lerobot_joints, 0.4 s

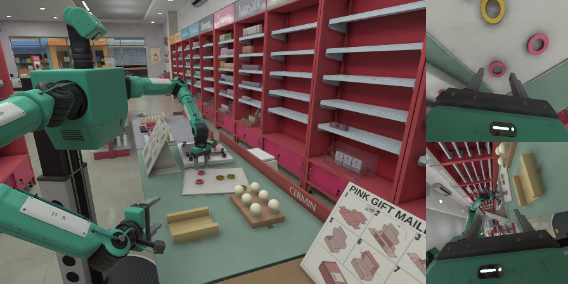R joints 56 86 -100 105 3 56 -47, 413 -351 183, 22 96 -16, 0 -16 -99, 74. L joints 85 58 -122 113 71 -58 20, 462 315 51, 0 0 -100, -67 -74 0, 59. Torso joints 754. Base. Camera 646 -1005 618, -8 95 -30, 100 8 -2
{"right_j1.pos": 56.0, "right_j2.pos": 86.1, "right_j3.pos": -99.7, "right_j4.pos": 104.5, "right_j5.pos": 3.2, "right_j6.pos": 56.2, "right_j7.pos": -46.5, "right_grip.pos": 67, "left_j1.pos": 84.7, "left_j2.pos": 57.7, "left_j3.pos": -122.4, "left_j4.pos": 113.1, "left_j5.pos": 70.5, "left_j6.pos": -57.8, "left_j7.pos": 19.6, "left_grip.pos": 53, "t1.pos": 754.4, "forward.pos": 0.0, "left.pos": 0.0, "turn_left.pos": 0.0}

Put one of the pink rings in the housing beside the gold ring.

{"right_j1.pos": 56.0, "right_j2.pos": 86.1, "right_j3.pos": -99.7, "right_j4.pos": 104.5, "right_j5.pos": 3.2, "right_j6.pos": 56.2, "right_j7.pos": -46.5, "right_grip.pos": 67, "left_j1.pos": 83.7, "left_j2.pos": 57.4, "left_j3.pos": -122.5, "left_j4.pos": 112.6, "left_j5.pos": 69.3, "left_j6.pos": -57.2, "left_j7.pos": 20.4, "left_grip.pos": 53, "t1.pos": 754.3, "forward.pos": -0.1, "left.pos": 0.1, "turn_left.pos": 0.0}
